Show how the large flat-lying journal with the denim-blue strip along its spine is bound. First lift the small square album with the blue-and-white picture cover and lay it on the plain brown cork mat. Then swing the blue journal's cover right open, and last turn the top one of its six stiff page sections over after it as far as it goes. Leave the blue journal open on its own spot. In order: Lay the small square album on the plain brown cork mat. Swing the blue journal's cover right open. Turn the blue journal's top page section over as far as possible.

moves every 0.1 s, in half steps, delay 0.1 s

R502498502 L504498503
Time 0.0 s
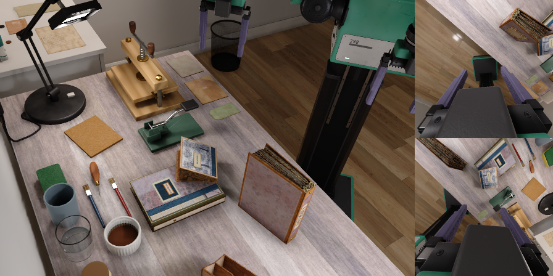C544 R515628454500600500403500526080e531588524 L606632414500600500403500526080e677585432

R488522496500492502500
R467562488497480506500
R456588480497472508500
R456594478497470508500 L500500500
R467596475495470507500
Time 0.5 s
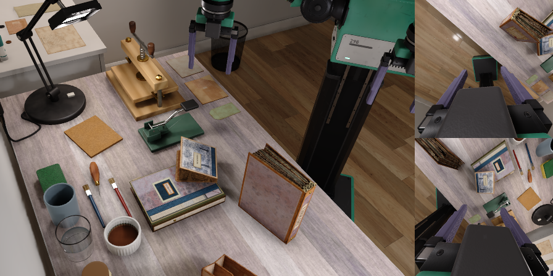C544 R507642451497600499401497511080e528594523 L606632414500600500403500526080e677585432

R477598475495470509500e485538492
R486598472495468509500e487534490
R494600471495468509500
R504602468492468511500
R514600468492466511500
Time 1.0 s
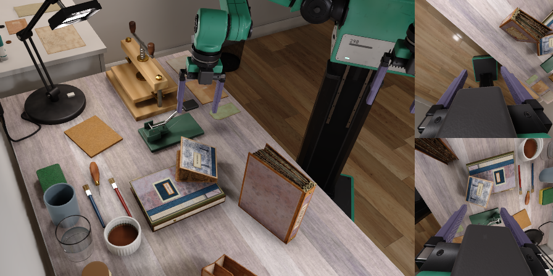C544 R502670443491599493402490482080e523605520 L606632414500600500403500526080e677585432

R524592471492468515500
R533582476489476521500
R536562489488486527500
R533540506488498533500
R530524520487506535500 L504498503
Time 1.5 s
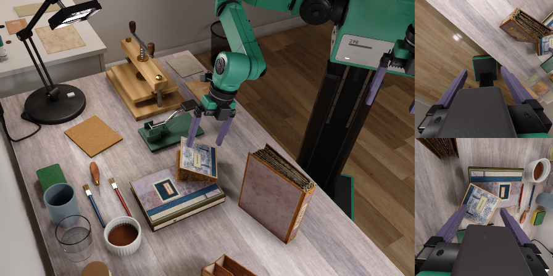C544 R509692437475595483412470463080e522614519 L606632414500600500403500526080e677585432

R527518524488508533500
R525516523488510533500
R523512523490512533500
R521510525489512535500
R516508528487514535500
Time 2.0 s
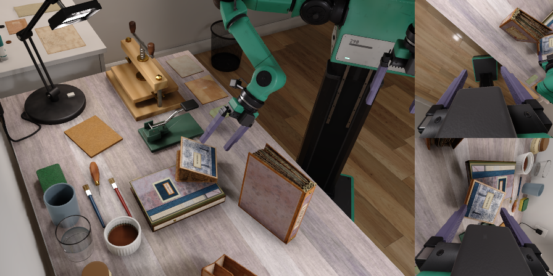C544 R516697443445580477424441475080e521619520 L606632414500600500403500526080e677585432

R518508529487514535500
R521510525489514535500
R521516521491514535500
R522522519489514535500
R517534510490512533500
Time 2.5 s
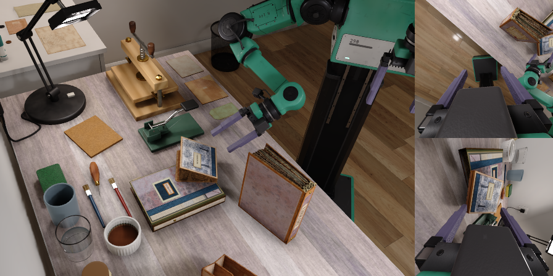C544 R521701450420556479444418492080e531651524 L606632414500600500403500526080e677585432

R510548497492510529500
R507540493493506519500
hold
R502502500500500500500
hold
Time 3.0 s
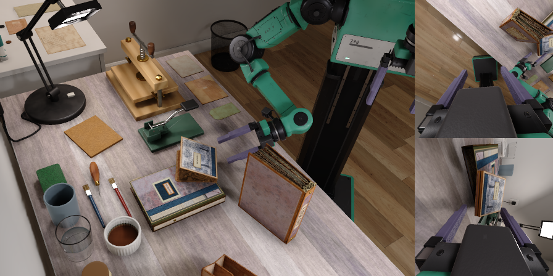C544 R523710449410540482460408500080e541665519 L606632414500600500403500526080e677585432

hold
hold
hold
R502496502
hold
hold
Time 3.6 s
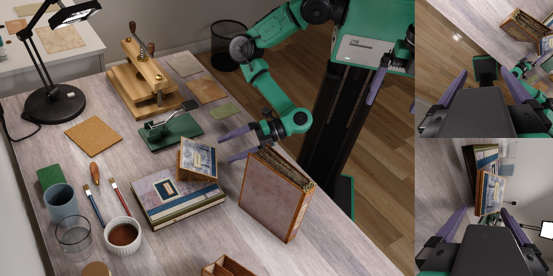C544 R523709449410540482459409500080e540665519 L606632414500600500403500526080e677585432

R498500500
R480508495
R461516491
R453514490
R455508492
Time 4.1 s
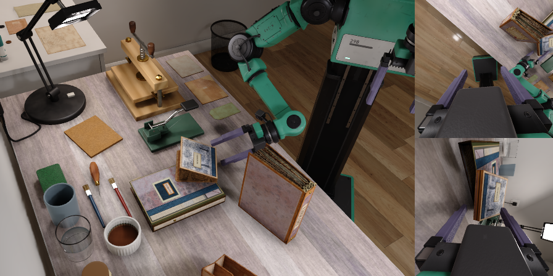C544 R517712448410540482459409500080e539664519 L606632414500600500403500526080e677585432

R461502493
R469498494500500500485
R484494498
R500488500500500500468
R506484503
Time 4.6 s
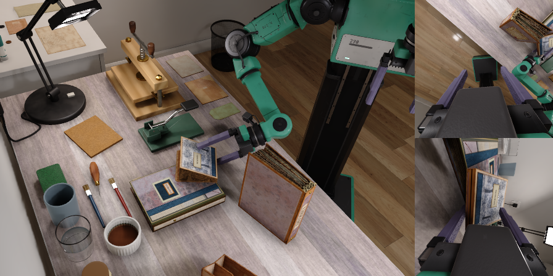C544 R509712446410540482459409500059e537661519 L606632414500600500403500526080e677585432

R504484503500500500482
R500482500
R498482500500500502470
R498482500
R498484502500500498500
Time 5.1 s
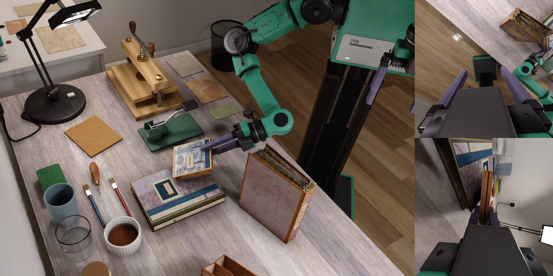C544 R508708446410539482460408500018e536660519 L606632414500600500403500526080e677585432

R471458506499504496500
R446432513499508496500e460440509
R431428515499512494500
R422434512497514496500
R415446515497516496500
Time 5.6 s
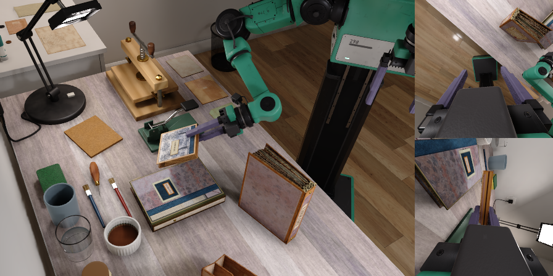C544 R495695448411544488456410503018e528648522 L606632414500600500403500526080e677585432

R411458520499516494500
R407472530499518494500
R408486538497518494500
R409498545497518494500
R411508549497518494500
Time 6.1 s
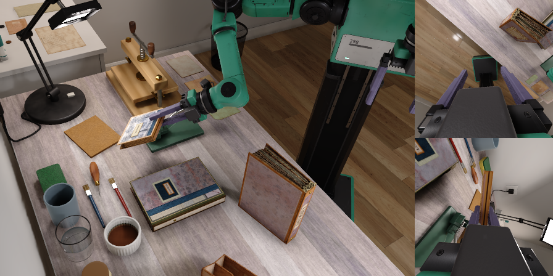C544 R470688455413549501451414513018e522628521 L606632414500600500403500526080e677585432

R413514551497518494500
R412516553499518494500
R412518553499516494500
R414520553499516494500
R416524553499518494500
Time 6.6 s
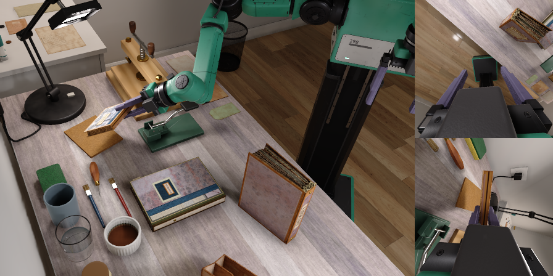C544 R444692468418556514448418523018e522627521 L606632414500600500403500526080e677585432

R421532550499516494500
R436544538499512494500
R456548525501508496500
R481532510502504500500
hold
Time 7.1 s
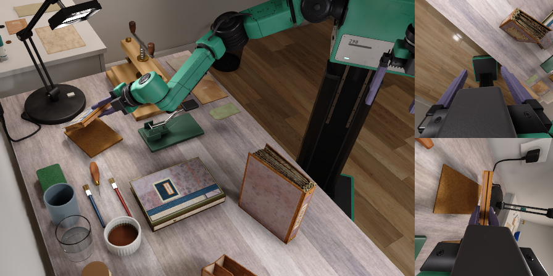C544 R426703479425561524446422531018e526646512 L606632414500600500403500526080e677585432

hold
hold
R504498501
hold
R506504499
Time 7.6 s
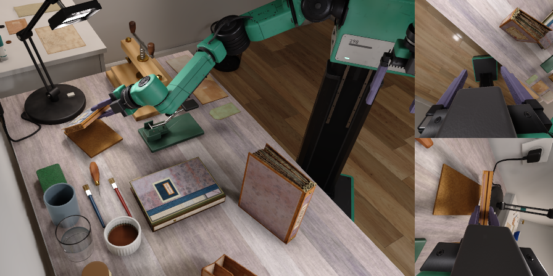C544 R425703478424561524447421531018e527648509 L606632414500600500403500526080e677585432

R509516495
R509522495
R506516499
R506510501498500500528
hold
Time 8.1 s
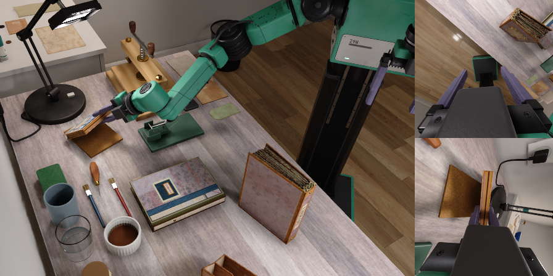C544 R426708477424561524447421531018e528650506 L606632414500600500403500526080e677585432

hold
hold
hold
hold
R504496503500500500500
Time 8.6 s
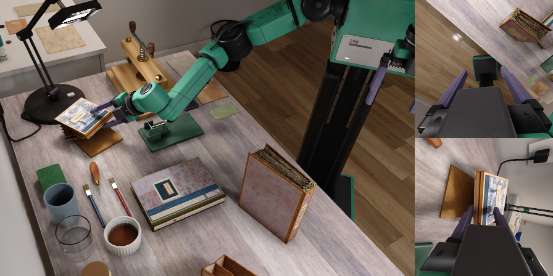C544 R426709477424561524447421531046e529650506 L606632414500600500403500526080e677585432

hold
R504496503500500500534
R501498504498500498500
R504504503495500493500
R508512501491500489500
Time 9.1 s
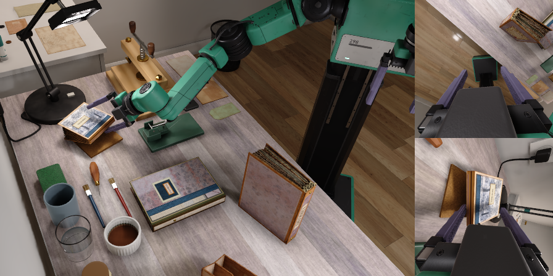C544 R426709478425562523445422531080e528650506 L606632414500600500403500526080e677585432

R510518499492500485500
R510520499492500485500
R515516496492500487500
R521508495495500491500
R525500497
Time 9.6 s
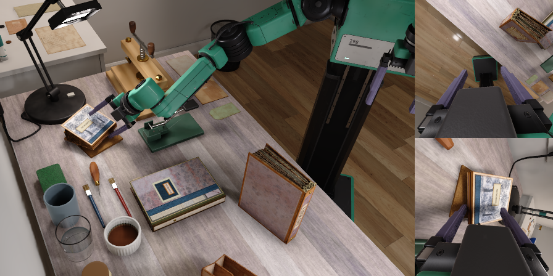C544 R429714476434573518436432537080e529650505 L606632414500600500403500526080e677585432

R527498497
R522496499
R512496500
hold
hold
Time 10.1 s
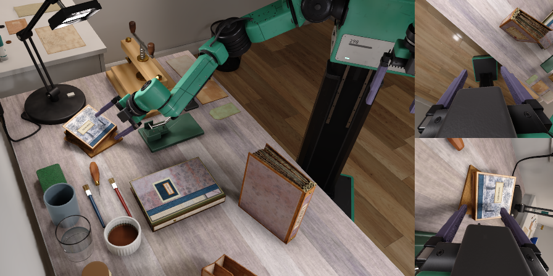C544 R433714475434573518436433537080e528650510 L606632414500600500403500526080e677585432

hold
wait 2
R504496503
R506496503
hold
hold
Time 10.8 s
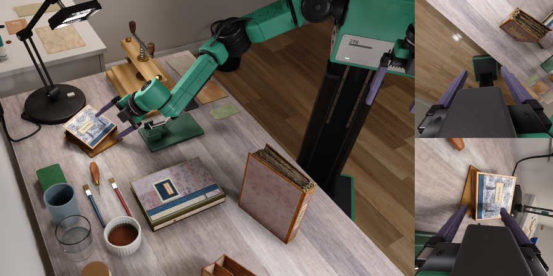C544 R433714475434573518436433537080e528650510 L606632414500600500403500526080e677585432

R502496502
R506490501498502498500
R523466491491506491500
R543442479486508482493e481456534
R563450466483510476500
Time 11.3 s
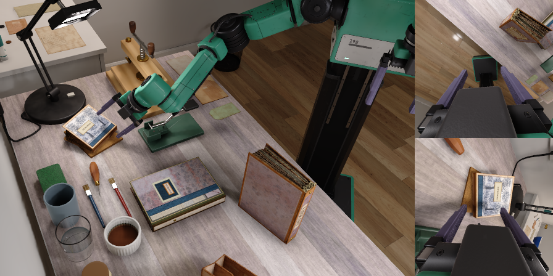C544 R436710474438577517434438542080e527648512 L606632414500600500403500526080e677585432

R574472455479512473487
R577488450480514471500
R575496449480514471494
R573500453480514471500
R570500461480514471494
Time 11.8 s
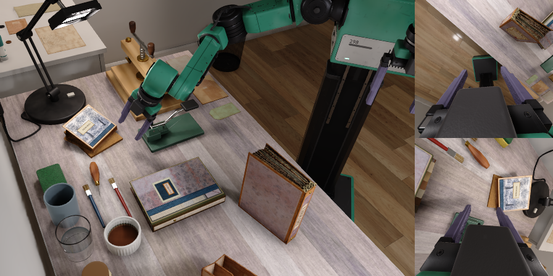C544 R455705461461592507427464559061e525643516 L606632414500600500403500526080e677585432

R567496466480514471500
R564496472480514471494
R562496474477514473500
R559498478477514473494
R557498479480512471500
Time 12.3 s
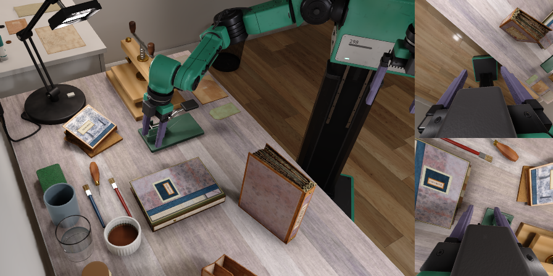C544 R472704452486599491431496572043e526645517 L606632414500600500403500526080e677585432

R555498481480512471495
R555498481479514473500
R553500483479514473495e511518510
R548506484479512473500
R543514483481512473500
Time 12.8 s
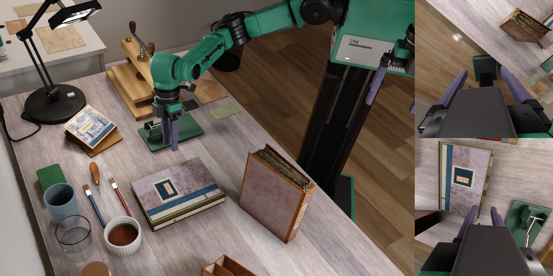C544 R486705446509596472444528578033e529650520 L606632414500600500403500526080e677585432

R532532486483512476500
R520544488485510478500
R511532493490506487500
hold
hold
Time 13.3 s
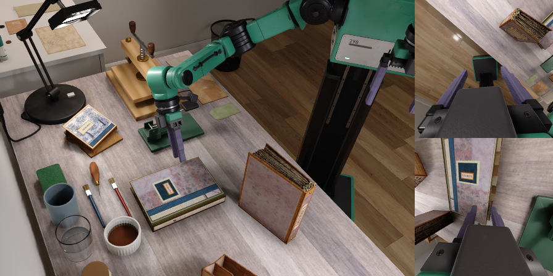C544 R492713443523588459457547577033e533656519 L606632414500600500403500526080e677585432

hold
R506512499
R509526493
R510522489
R508510489
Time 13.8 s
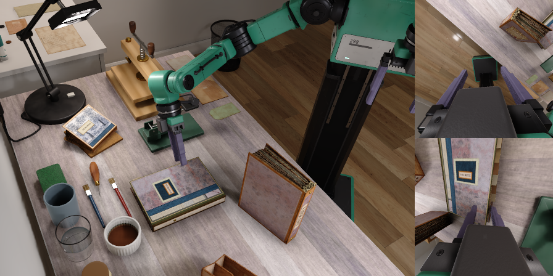C544 R493717442523588459457547577033e534658518 L606632414500600500403500526080e677585432

R507500493
R506494497
R504488499
R504480501
R504468499
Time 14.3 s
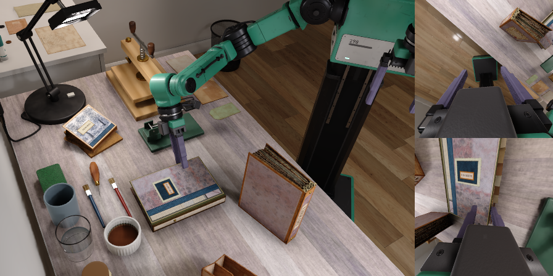C544 R494716440523588459457547577033e534658517 L606632414500600500403500526080e677585432

R504458497
R507446491
R512436485
R517426476504500503500
R523422465507500505500
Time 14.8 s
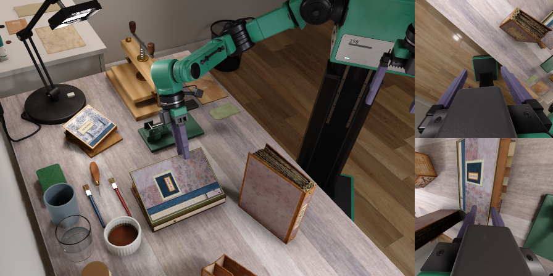C544 R495703438522589460457546578033e532655518 L606632414500600500403500526080e677585432

R529428449511500508500
R533436436515500508500
R532448426515500508500
R533460418515502510500
R536470410515500510500
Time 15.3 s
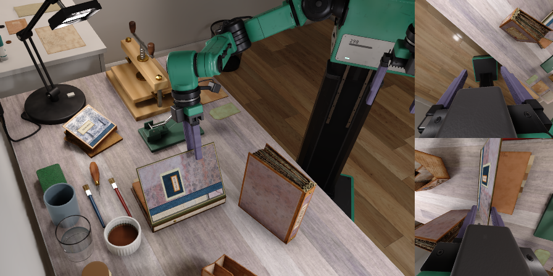C544 R503686421515595472455532583033e527648505 L606632414500600500403500526080e677585432

R536476410513498510500
R528490425509488511500
R518504444504476513509
R510512457499468510500
R507512465493466509516
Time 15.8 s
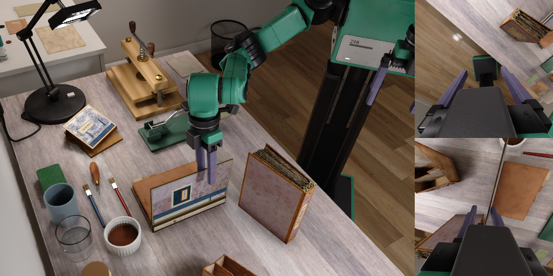C544 R510684401508598483442518579042e534643479 L606632414500600500403500526080e677585432

R507512463490466511500
R511514459492466513507
R514516457492468517500
R513520461489468519507
R513522463492468517500
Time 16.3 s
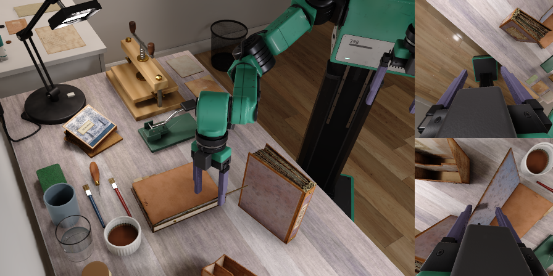C544 R512688389502598478418514556063e539641471 L606632414500600500403500526080e677585432

R513526465492470517507
R510528467493470519500
R508532469495468520506
R508532471493468519500
R508532473493470521503
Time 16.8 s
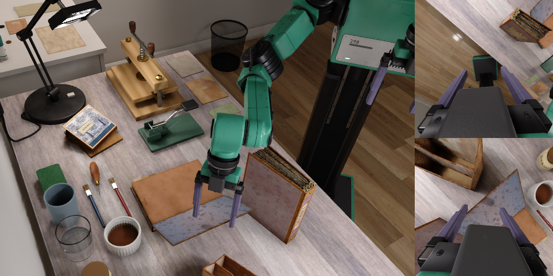C544 R514697379494596472404502528076e543642467 L606632414500600500403500526080e677585432

R507536475495470522500
R509536475497470522500
R511538477497472522500
R513534479497474520500
R512520487498482512500
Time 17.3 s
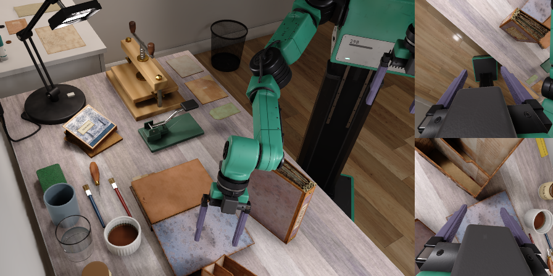C544 R517708371483592465402481498079e550645463 L606632414500600500403500526080e677585432

R507502493
R504496499
hold
hold
R488468515497508496500
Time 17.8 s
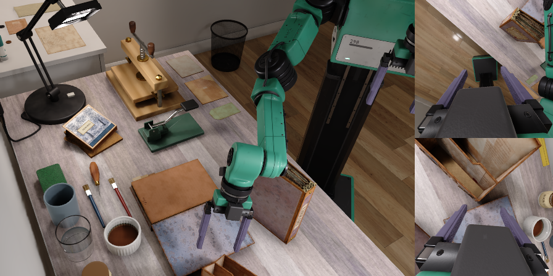C544 R517709369482592464402479495079e552644461 L606632414500600500403500526080e677585432

R470444528493514491495
R452456540489520489500
R444478545488524486491
R439492546486526484500
R440498544486526482496e466502544
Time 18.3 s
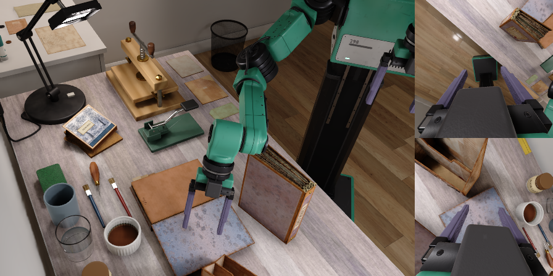C544 R506700378485590459401489513070e542646471 L606632414500600500403500526080e677585432

R442500545486526482500
R443500549486528484496
R445500551486528484500
R447500553486526484496
R450502556486526484500
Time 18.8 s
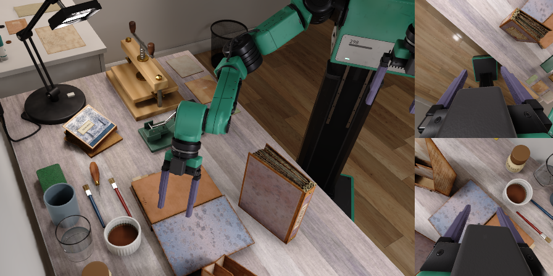C544 R489701390488586451408509538058e533648485 L606632414500600500403500526080e677585432

R452502558484528484495
R454504560484528484500
R455504563486526484496
R455502563486526484500
R457502563486526484496
